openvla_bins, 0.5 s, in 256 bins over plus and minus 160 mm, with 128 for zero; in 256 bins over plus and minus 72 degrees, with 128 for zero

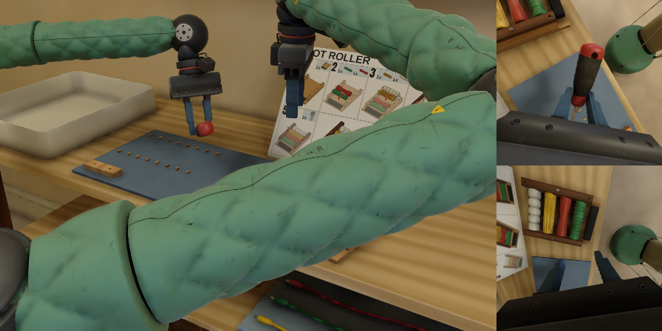R 87 -112 1018, 1 90 45, -24 43 -87, 56. L -106 -81 1220, 12 99 10, -96 14 -23, 27. Base. Camera 611, 0 -90 -44

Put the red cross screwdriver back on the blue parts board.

128 128 128 128 128 128 129 131 136 144 144 158 144 0 128 128 128
